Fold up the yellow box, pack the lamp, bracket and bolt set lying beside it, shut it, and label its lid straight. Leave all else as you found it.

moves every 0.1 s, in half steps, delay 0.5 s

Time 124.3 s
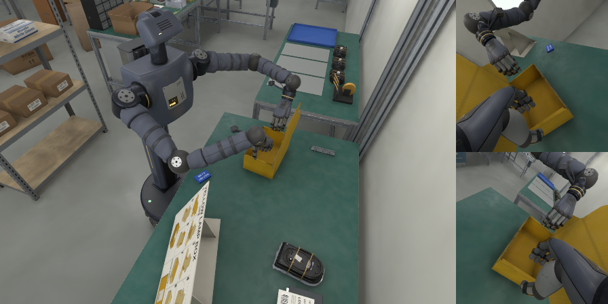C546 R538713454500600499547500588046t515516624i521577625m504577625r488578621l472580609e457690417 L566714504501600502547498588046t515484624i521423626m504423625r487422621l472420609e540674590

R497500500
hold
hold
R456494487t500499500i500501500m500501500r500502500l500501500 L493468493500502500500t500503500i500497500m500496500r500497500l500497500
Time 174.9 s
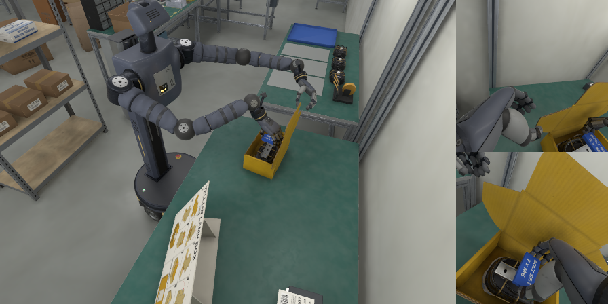C546 R555713478504600508589500454065t515506625i521585626m504585625r487580622l473583609e457685460 L598693518464562430411500546036t515479624i521428626m504428625r487427621l472426609e525672602

Lt500520501i497478501m501524477r501519487l503514496
Lt500527500i495472499m501526462r502530468l506532480
Lt500526497i495477496m501519458r502527453l506533462
Li498486497m501507471r501513460l502520458
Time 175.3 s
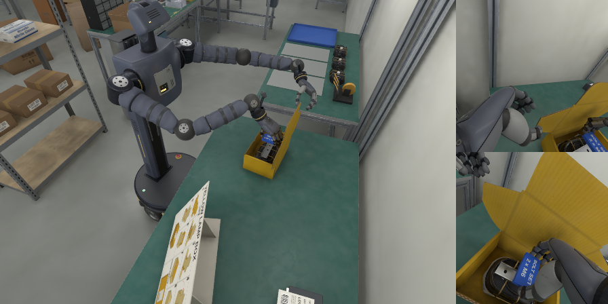C546 R556713478504600508589500454065t515506625i521585626m504585625r487580622l473583609e457685459 L598693518464562430411500546036t515479624i521428626m504428625r487427621l472426609e525672602

Li498495498m501502490r501503476l501506472
Lm500500495l501500489
Ll501500496
Lr500500499l500499497
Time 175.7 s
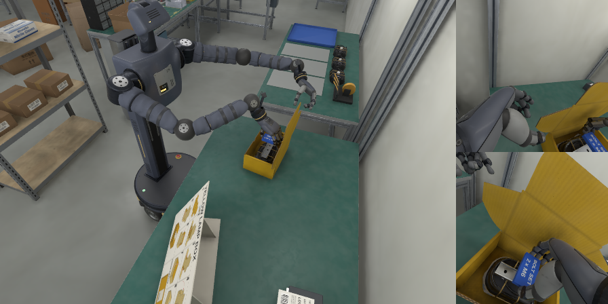C546 R556713478504600508589500454065t515506625i521585626m504585625r487580622l473583609e457685459 L598693518464562430411500546052t515496626i519408627m505450604r488446608l477441604e525672602

Ll500499497
hold
hold
R500522503e499500496 Lt501492502i500507502l501500500
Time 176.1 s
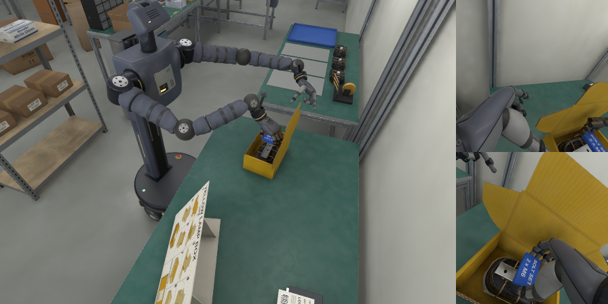C546 R555713478504600508589500454065t515506625i521585626m504585625r487580622l473583609e457685459 L598693518464562430411500546071t515512623i516395624m506457577r490460567l478462563e525672602

R500544503e494502491 Lt501484502i500518502
R500556500e493502487 Lt500484501
R499558499e496508493 Lt500489500i500513500
R499546499e496512499 Lt500491500i500511500
R499530501t499513500i499493500m500494500 Lt500488500i500512500
